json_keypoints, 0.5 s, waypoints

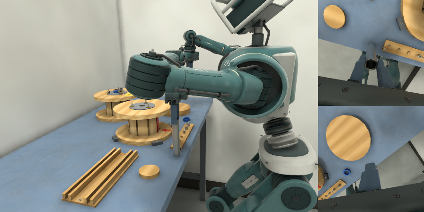R 355 -433 218, 0 0 -100, -47 -88 0, 0. L 291 142 144, 1 0 -100, 7 -100 0, 25. Base. Camera 81 904 424, 32 -91 -28, -95 -32 -5
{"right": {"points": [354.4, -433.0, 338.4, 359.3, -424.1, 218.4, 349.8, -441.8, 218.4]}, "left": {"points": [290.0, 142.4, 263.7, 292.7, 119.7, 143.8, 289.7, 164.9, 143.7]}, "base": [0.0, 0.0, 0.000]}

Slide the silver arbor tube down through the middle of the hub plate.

{"right": {"points": [354.4, -433.0, 338.5, 359.3, -424.1, 218.5, 349.9, -441.8, 218.5]}, "left": {"points": [298.5, 134.9, 302.1, 300.6, 124.9, 182.2, 298.8, 144.8, 182.1]}}
